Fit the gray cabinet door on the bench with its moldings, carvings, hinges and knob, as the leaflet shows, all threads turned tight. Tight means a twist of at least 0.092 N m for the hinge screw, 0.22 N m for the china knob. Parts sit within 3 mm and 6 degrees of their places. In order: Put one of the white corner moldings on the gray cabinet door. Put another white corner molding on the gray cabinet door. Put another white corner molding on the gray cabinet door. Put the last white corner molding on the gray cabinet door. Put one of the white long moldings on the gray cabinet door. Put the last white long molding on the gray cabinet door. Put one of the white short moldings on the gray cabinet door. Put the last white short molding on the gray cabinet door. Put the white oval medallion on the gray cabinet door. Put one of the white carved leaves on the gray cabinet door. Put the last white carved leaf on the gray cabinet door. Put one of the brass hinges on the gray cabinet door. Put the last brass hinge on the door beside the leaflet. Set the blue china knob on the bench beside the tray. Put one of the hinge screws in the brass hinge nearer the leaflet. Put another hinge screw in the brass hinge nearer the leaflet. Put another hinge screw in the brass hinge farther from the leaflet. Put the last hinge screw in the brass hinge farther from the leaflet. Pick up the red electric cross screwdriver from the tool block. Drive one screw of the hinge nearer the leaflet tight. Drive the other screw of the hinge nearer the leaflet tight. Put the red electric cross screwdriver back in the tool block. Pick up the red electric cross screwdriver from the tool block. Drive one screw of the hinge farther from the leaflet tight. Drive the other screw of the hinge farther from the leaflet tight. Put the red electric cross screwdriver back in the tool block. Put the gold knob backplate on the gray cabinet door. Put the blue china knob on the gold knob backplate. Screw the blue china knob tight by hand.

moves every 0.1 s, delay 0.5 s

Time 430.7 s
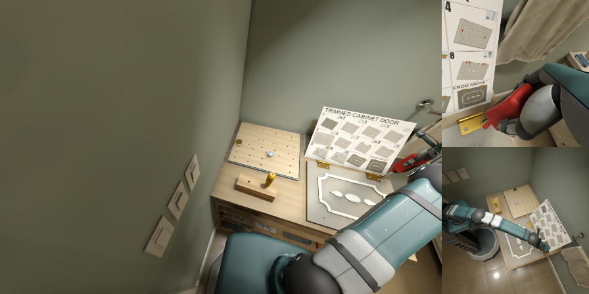C551 R708652352484598509594512532037t515520624i521575625m504571625e616580290

hold
hold
hold
R500505500
hold
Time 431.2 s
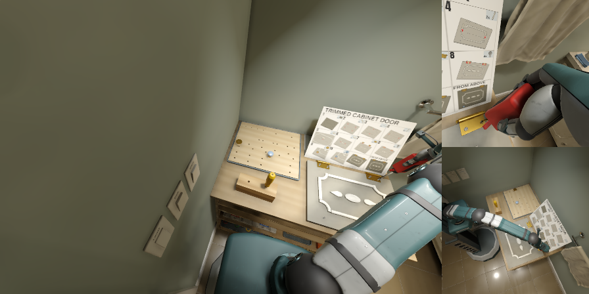C551 R708652352484598509594512532037t515520624i521575625m504571625e616580290

R500505500
hold
hold
R500505500
hold
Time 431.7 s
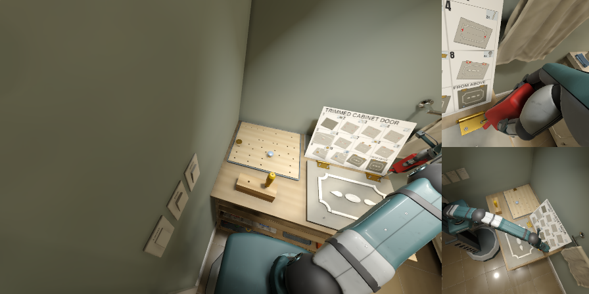C551 R708652352484598509594512532037t515520624i521575625m504571625e617580290

R500505500
R500506500
hold
hold
hold
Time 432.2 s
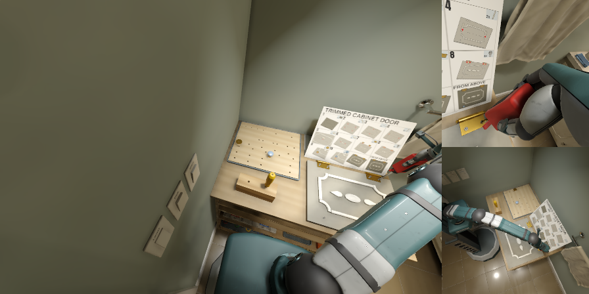C551 R708653352484598509594512532037t515520624i521575625m504571625e617580290

hold
hold
R500506500
hold
hold
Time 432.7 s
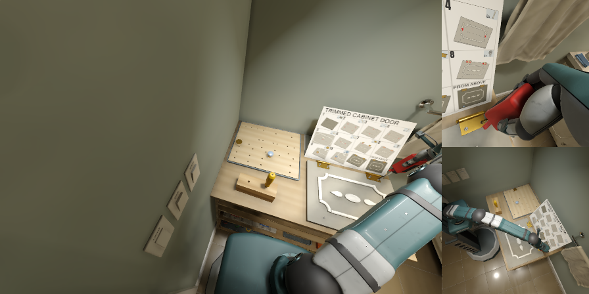C551 R708653352484598509594512532037t515520624i521575625m504571625e617581290

hold
hold
R500506499
hold
R500506500
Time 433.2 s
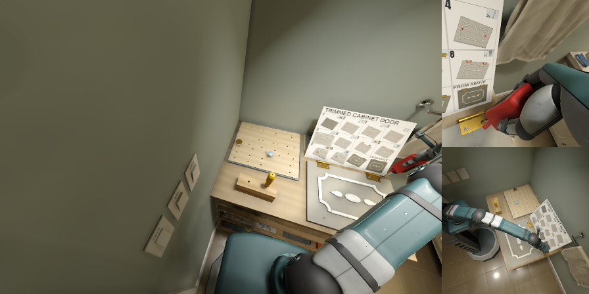C551 R708653352484598509594512532037t515520624i521575625m504571625e617581290

hold
hold
hold
hold
R500506500
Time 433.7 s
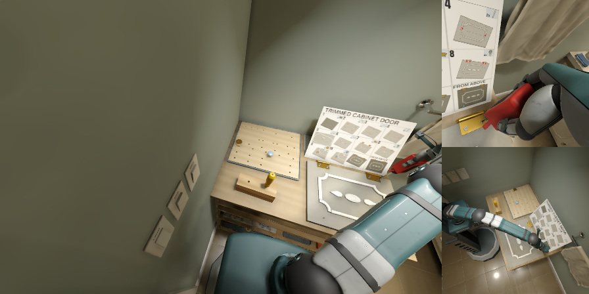C551 R708653352484598509594512532037t515520624i521575625m504571625e617581290

hold
hold
hold
hold
hold
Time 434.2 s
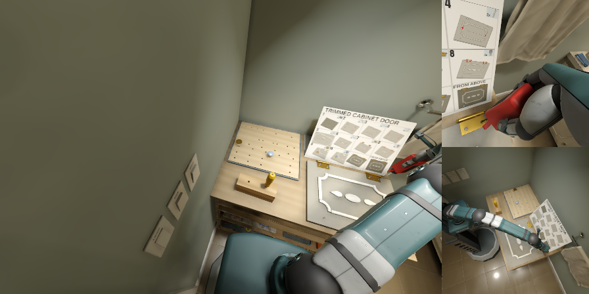C551 R708654352484598509594512532037t515520624i521575625m504570625e617581290

R500506499
hold
hold
hold
hold
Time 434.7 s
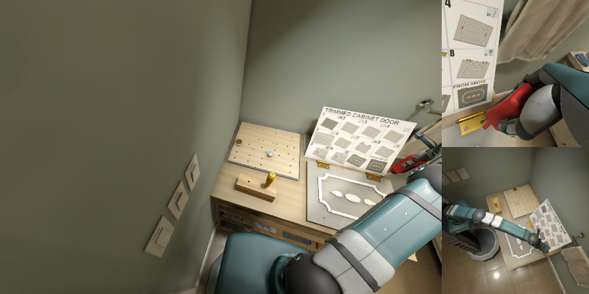C551 R708654352484598509594512532037t515520624i521575625m504570625e617581290

R500505500
hold
R500505500
hold
hold
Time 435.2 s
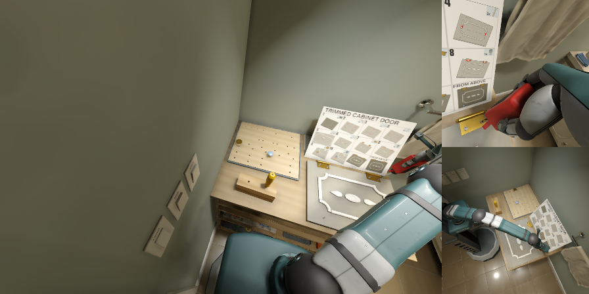C551 R708654352484598509594512532037t515520624i521575625m504570625e617581290

hold
hold
hold
R501505499t513543483i498476492
R502505497
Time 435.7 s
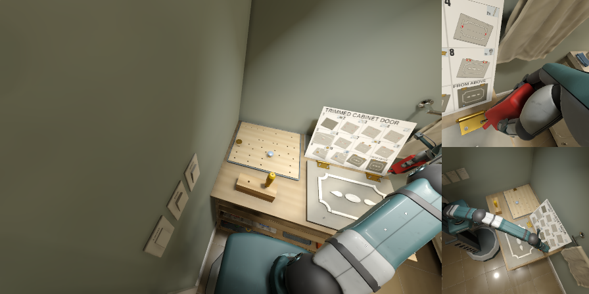C551 R708654352484598509594512532037t515520624i521575625m504570625e617581290

Rt524543484i498481494m499480493
Rt526543484
Rt527543483
Rt528544483m498480492
Rt529544482
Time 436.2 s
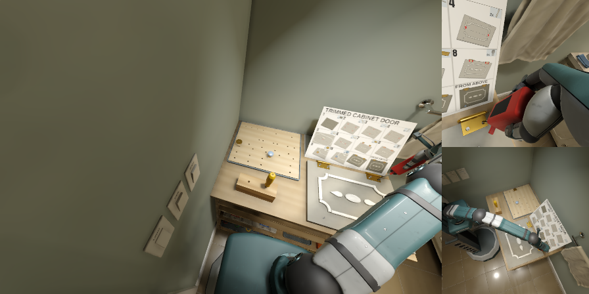C551 R708654353485598509594512533034t499521622i522568624m506571625e617581290

hold
hold
hold
R503502494
R503499494t527544482i498479493
R502498497498499500500
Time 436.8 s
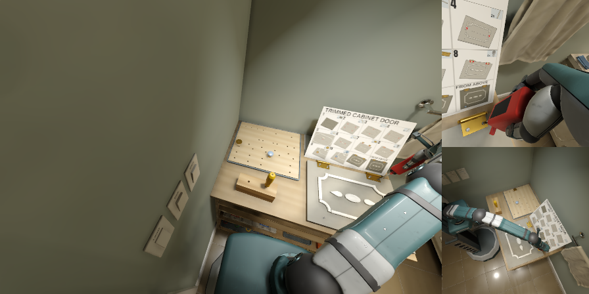C551 R708654353485598509594511533035t502520622i522569625m505571625e616581290

R500498499497495499500
R499497500496493498500
R499497501496492498500
R498497501496492498500
R498497501496493498500
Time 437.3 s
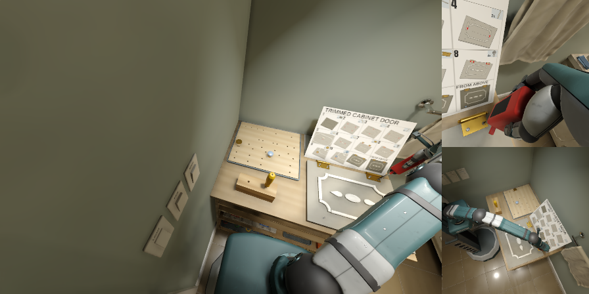C551 R707654353485598508593512534035t504520623i522569625m505572625e616581290

R497497501496493498500
R497497502496492498500t520544481i499476491m500482493
R495497503495489497500
R493497505494487496500
R492497505494487496500
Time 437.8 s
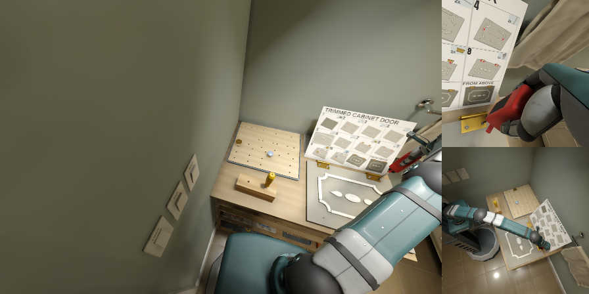C551 R706654356488599499587511548036t511520624i521571625m504571625e615582292

R493497503495489497500t513541482i499473491
R493497502496491497500
R493496502496492498500t508540483
R493496502496492498500
R495495501497493498500t504539483m502485494
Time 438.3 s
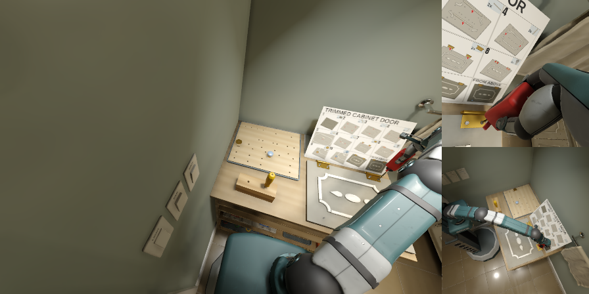C551 R703654358495599489577511563036t519521624i520574625m503570625e614582294

hold
R498494499t501539484i503472492
hold
Rt499539484m502485494
R500497499500501501500t496539484
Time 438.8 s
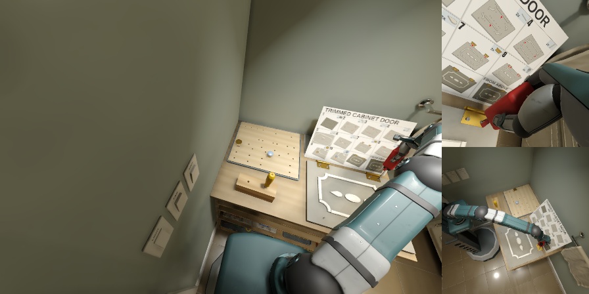C551 R700655360504598480563513576034t525522624i517575625m502569625e612581295

R504499497502505502500
R506499496503509503500t494539484
R504497497503507502500
Rt493539484
R500498500
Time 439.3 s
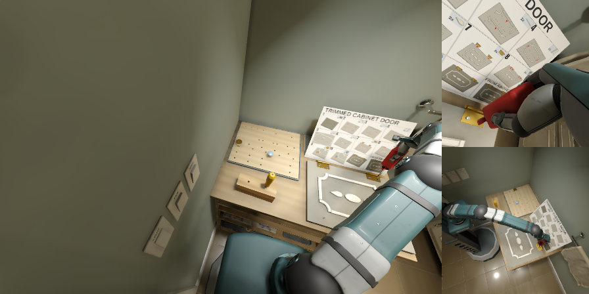C551 R700654360505598480562513577034t528522624i518575625m503568625e612580295

hold
Rt496539484m501483493
hold
R500499499500501500500
R503498497502505501500t498539484i501472491
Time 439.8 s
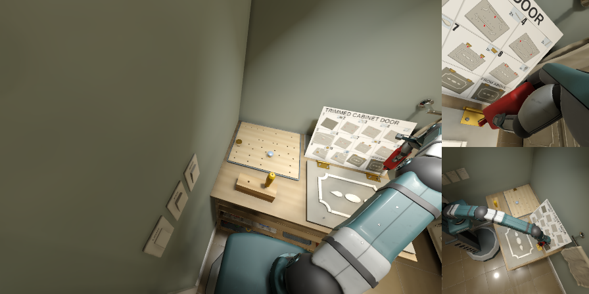C551 R701654359500599483569512572035t524522624i519575625m503569625e613581295

R506498496504509502500
R504498497503507502500
R502498498
hold
hold
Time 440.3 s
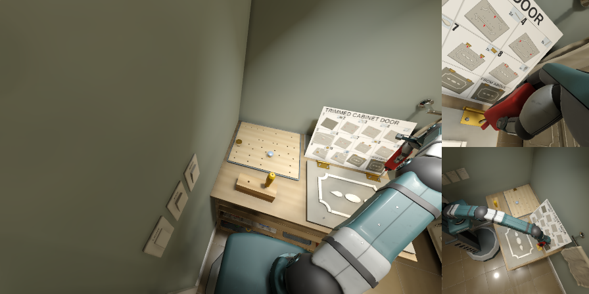C551 R701654359500599483569512571036t517522624i519574625m503571626e613581295

hold
R503498497502505501500
R505498495504509502500
R504498496503507502500
Rt506540485m502480492
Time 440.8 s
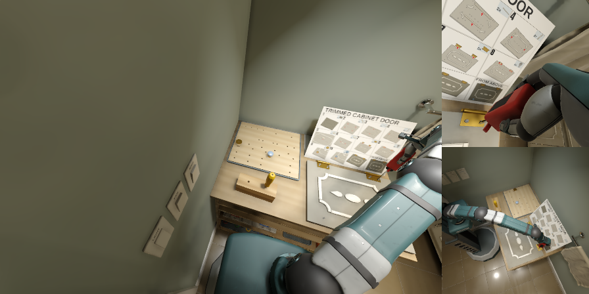C551 R703653358496599487575511566036t512521624i521573625m503571626e614582294

hold
hold
hold
R503498497502505501500
R505499494504509503500t507541485i499475492
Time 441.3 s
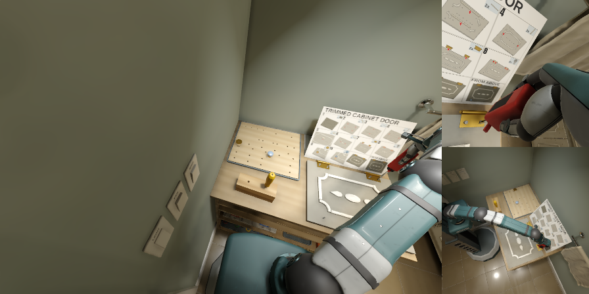C551 R704653357493599491580511559036t511521624i521573625m503572626e615582293

R504499495503507502500
R501498498
hold
hold
hold
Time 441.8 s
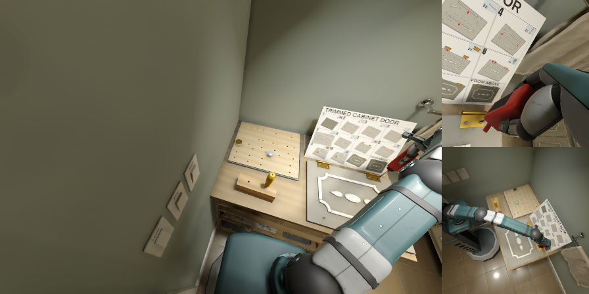C551 R705653357492599492581511558036t512521624i521572625m505571626e615582293

R500494499500501501500
R499489499501503501500t507541484
R496488499503507503500
R492490498505511504500
R490492498505512505500
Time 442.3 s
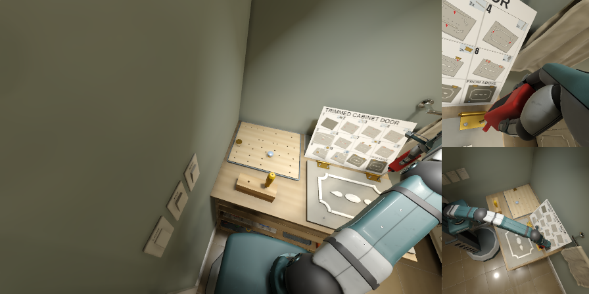C551 R705653356490599495584511553036t513521624i522572625m505571625e615582292

R490493498504511505500
R491497498503508504500
R493499498502505502500
R496499499501502501500
hold
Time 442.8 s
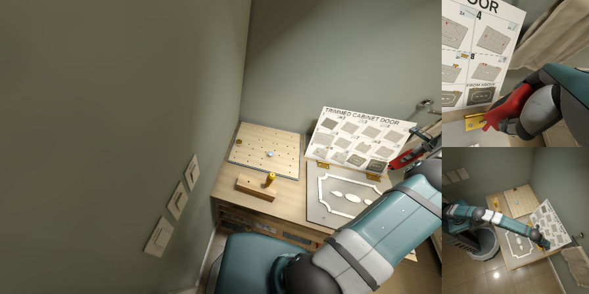C551 R703649356485599502589513543036t515520624i522572625m505571625e614579291

hold
hold
R499499500499496497500
R499499500499493495500
R499499500
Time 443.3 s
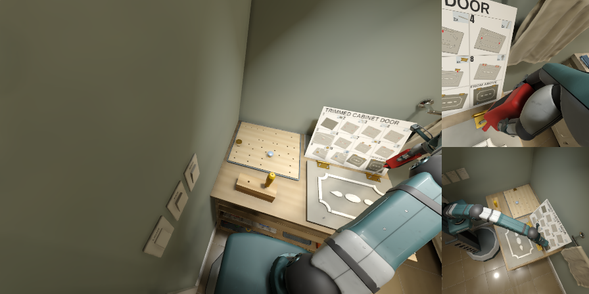C551 R700648355481598508593515534036t515520624i522572625m505571625e612574290

hold
hold
R498502501
R497506501500499500500
R497507501
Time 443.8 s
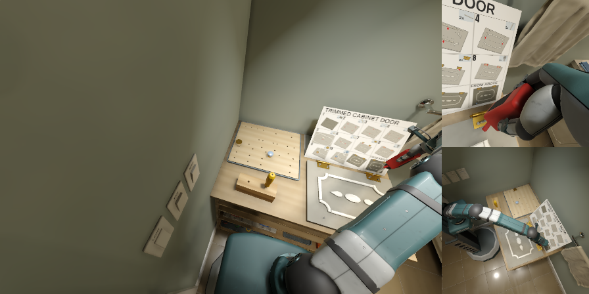C551 R700648355485599506591512539036t515520624i522572625m505571625e611573290

R499505501t507541484m500482493
R499504500
R500503500
R500505500
R500506500
hold
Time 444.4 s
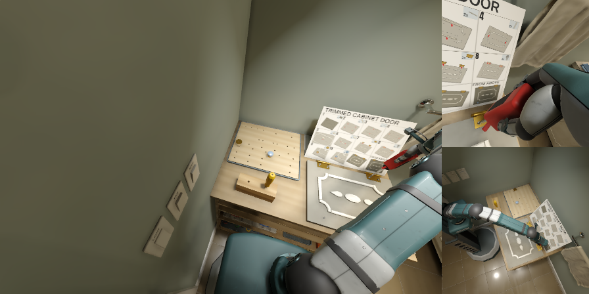C551 R699651356485599505591512540036t515520624i522572625m505571625e611572290

R499507500t503542484
hold
R499507499
hold
Rt502542483m500484494
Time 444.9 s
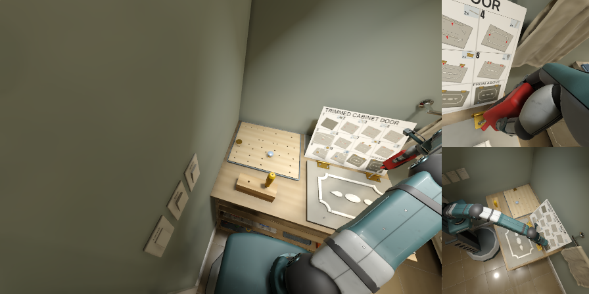C551 R699651356485599505591511540036t518520624i521572625m504569625e612573291

hold
hold
hold
hold
hold
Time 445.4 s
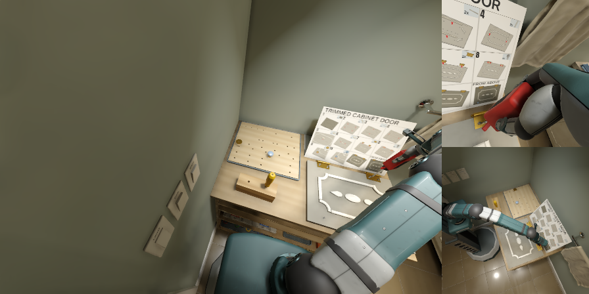C551 R699652356486599506591511540036t518520624i521572625m504569625e612573291

Rt502542483
R499506500
hold
hold
hold
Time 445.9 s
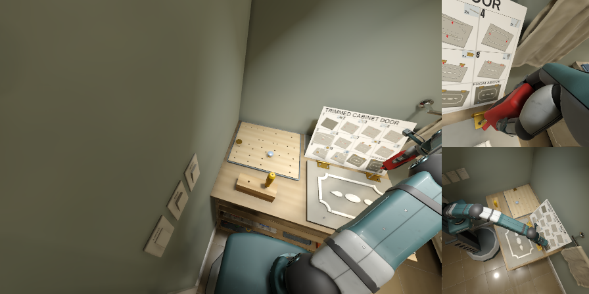C551 R699652356486599506591511540036t517520624i521573625m503569625e611573291

hold
hold
Rt502541484
R499505500
hold
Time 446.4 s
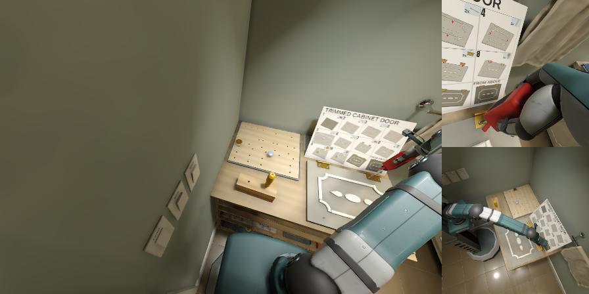C551 R699652356485599505591512540036t516520624i521572625m503570625e612573291

R499506500
hold
hold
hold
hold
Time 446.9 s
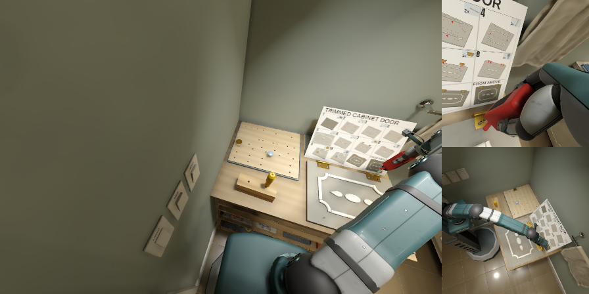C551 R699653356486599506591511540036t514520624i521572625m503570625e611573291

hold
hold
R499505499
hold
R499505500
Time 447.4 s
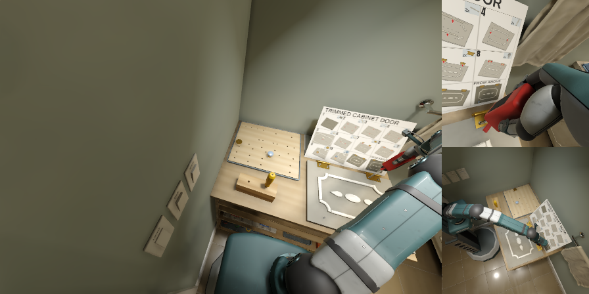C551 R699653356485599505591512540036t513520624i521572625m503571625e612573291

R499506500
Rt506541484m501482494
hold
hold
hold
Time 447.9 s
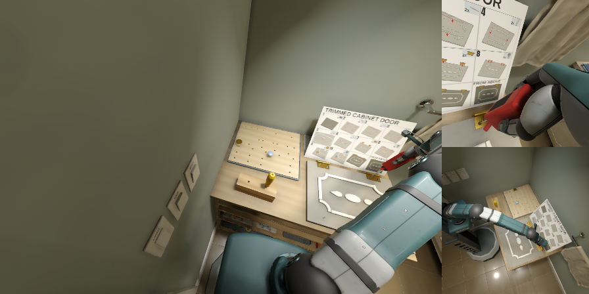C551 R699653356486599506591511540036t513520624i521572625m503571625e612573291

hold
R499505500
R499505500
hold
R499506500
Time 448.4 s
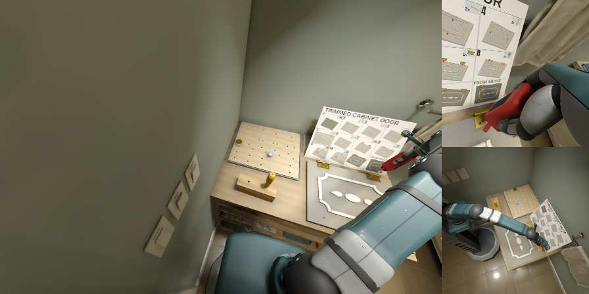C551 R699653356485599505591511540036t514520624i521572625m504571625e612573291

hold
hold
hold
hold
hold
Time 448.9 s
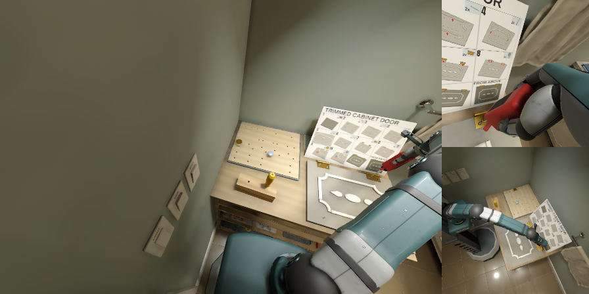C551 R699653356486599506591511540036t514520624i521572625m504571625e612573291

hold
R498507500
hold
hold
hold
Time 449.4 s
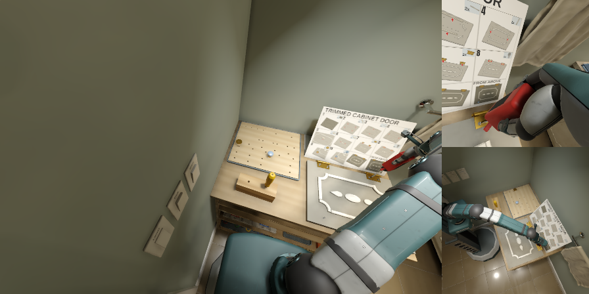C551 R699654356486599506591511540036t514520624i521572625m504571625e612573291

hold
hold
hold
hold
hold
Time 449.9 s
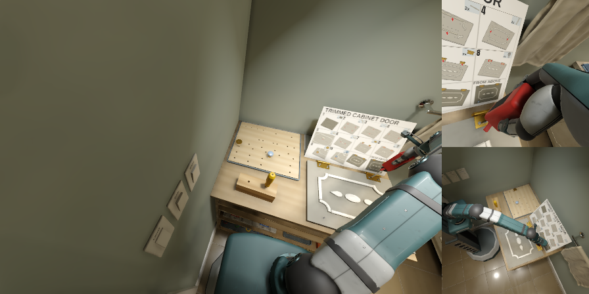C551 R699654356486599506591511540036t514520624i521572625m504570625e612573291

hold
hold
hold
R499508501t506541484
hold
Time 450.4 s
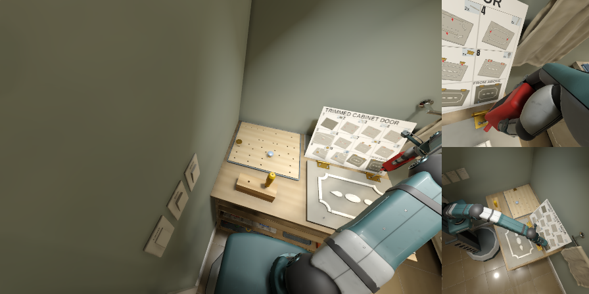C551 R699654356486599506591511540036t514520624i521572625m504570625e612573291

R498508501
hold
hold
hold
hold
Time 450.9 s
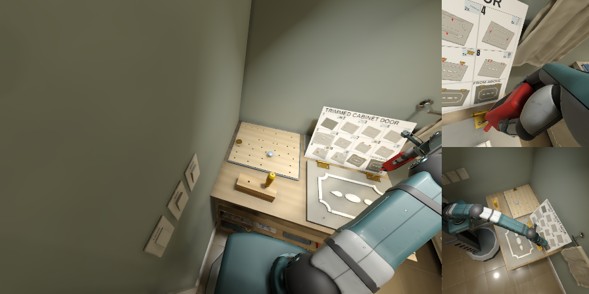C551 R699654356486599506591511540036t515520624i521572625m504570625e612573291

hold
hold
hold
hold
hold
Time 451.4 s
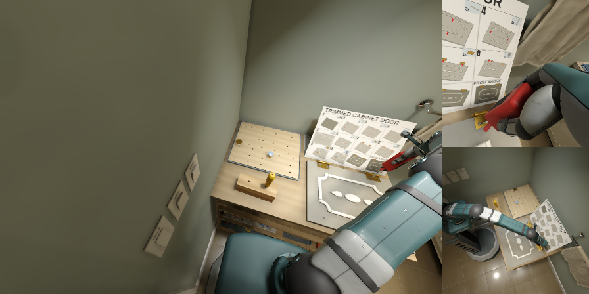C551 R699654356486599506591511540036t516520624i521572625m504570625e612573291

hold
hold
hold
hold
hold
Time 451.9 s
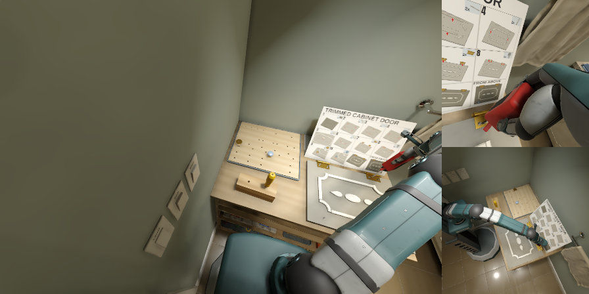C551 R699654356486599506591511540036t516520624i521572625m504570625e612573291

hold
hold
hold
hold
hold
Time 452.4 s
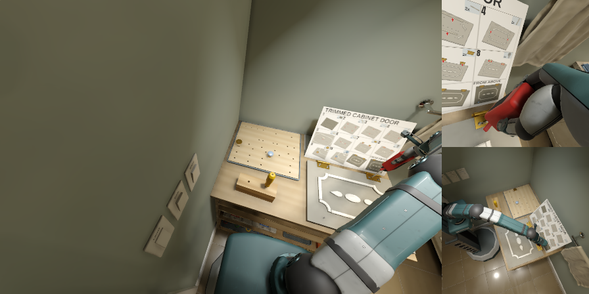C551 R699654356486599506591511540036t516520624i521572625m504570625e612573291

Rt503542483m501483494
hold
hold
hold
hold
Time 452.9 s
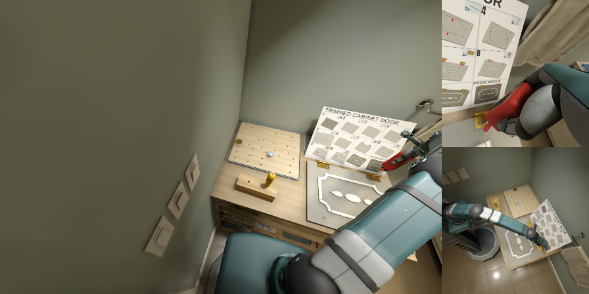C551 R699654356486599506591511540036t516520624i521572625m504570625e612573291

hold
hold
hold
hold
hold
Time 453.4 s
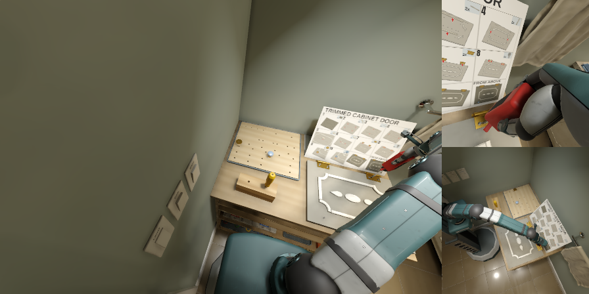C551 R699654356486599506591511540036t515520624i521572625m504570625e612573291

hold
hold
hold
hold
hold
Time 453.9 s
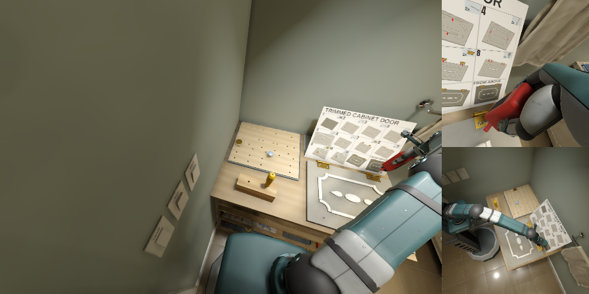C551 R699654356486599506591511540036t515520624i521572625m504570625e612573291

hold
hold
hold
hold
hold
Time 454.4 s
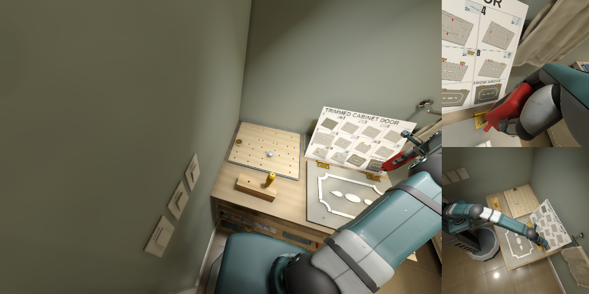C551 R699654356486599506591511540036t515520624i521572625m504570625e612573291

hold
hold
hold
hold
hold
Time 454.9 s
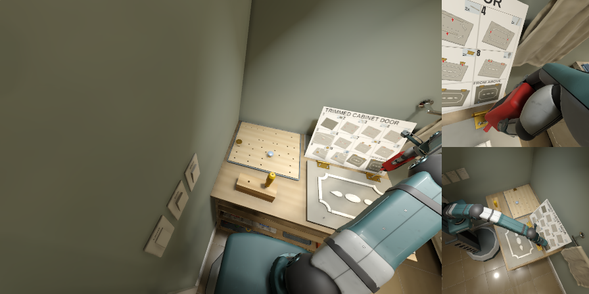C551 R699654356486599506591511540036t515520624i521572625m504570625e612573291

hold
hold
hold
hold
hold
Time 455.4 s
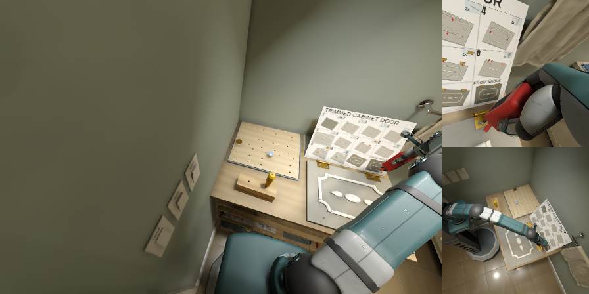C551 R699654356486599506591511540036t515520624i521572625m504570625e612573291

hold
hold
hold
hold
hold
